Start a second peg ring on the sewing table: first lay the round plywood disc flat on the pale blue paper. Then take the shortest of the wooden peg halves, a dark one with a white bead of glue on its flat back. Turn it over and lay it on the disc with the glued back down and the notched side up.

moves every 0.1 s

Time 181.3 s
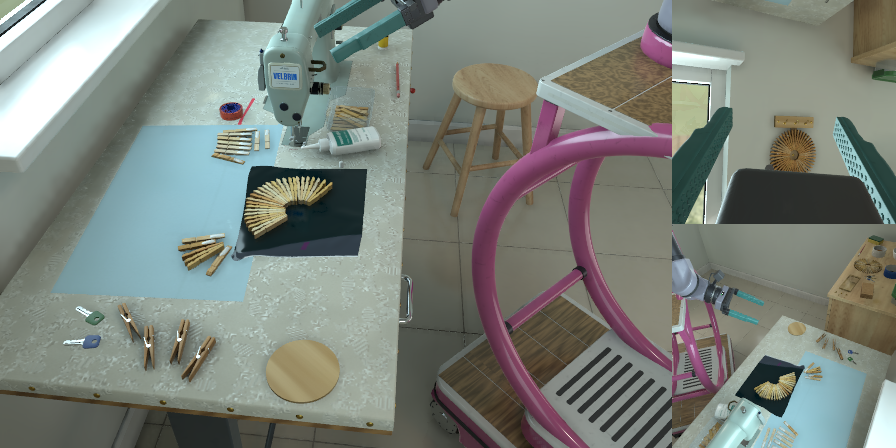C542 R497588435413543476524494403080e607485422

R501499500500500500460
R500501498499500499460
R499505494497501496460
R498510489494503493500
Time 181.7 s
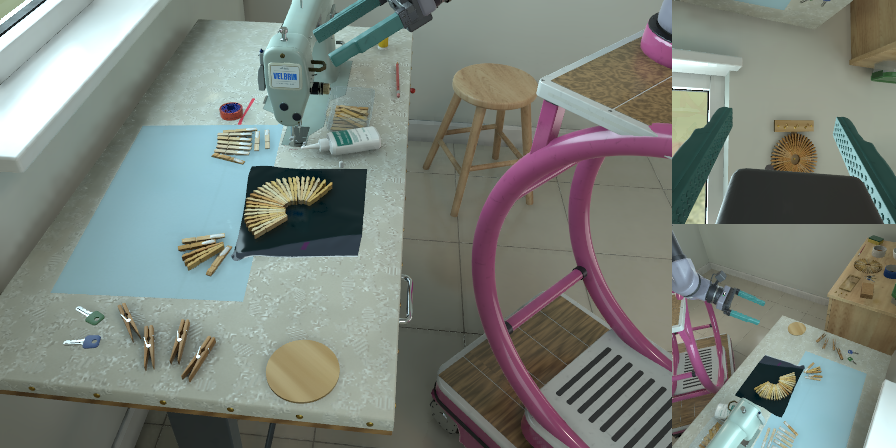C542 R497589434414544475524492403080e606485422

R497514486492504490500
R495518483490504487485
R494519481489504486500
R495520480490505486500
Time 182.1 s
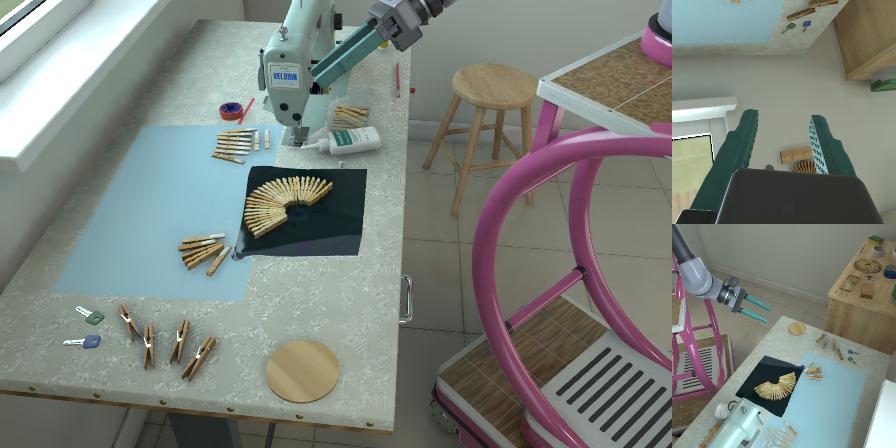C542 R494598426422556473513472405040e602485426

R495520479490505485500
R495520479491506485500
R494520480492507485500
R495522478492507485500
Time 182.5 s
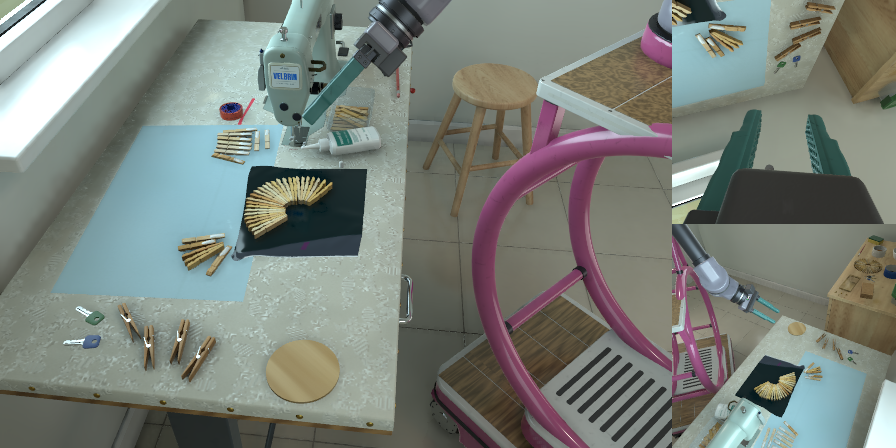C542 R491607417433568471496458409035e594487432

R494522479492508485500
R494522478493509485500
R494522478494510486500
R494523478495512487500
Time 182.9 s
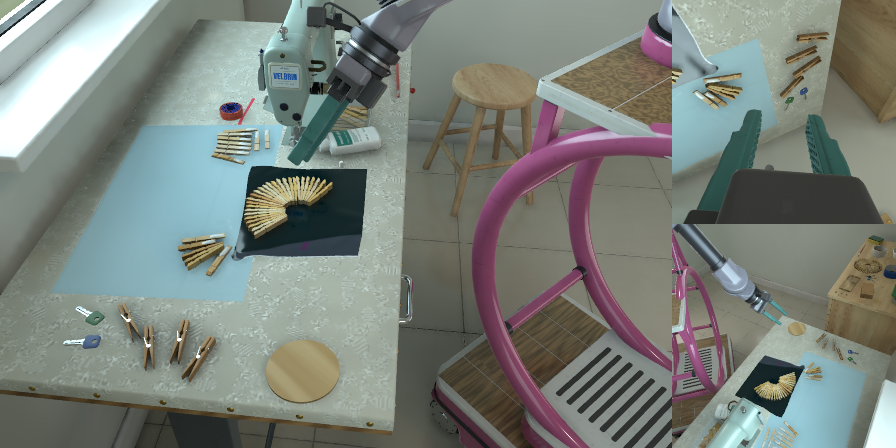C542 R487618408445578472474452416035e583491441

R494522477496513488500
R495522478496513488500
R495522478496514489500
R494522478497515490500
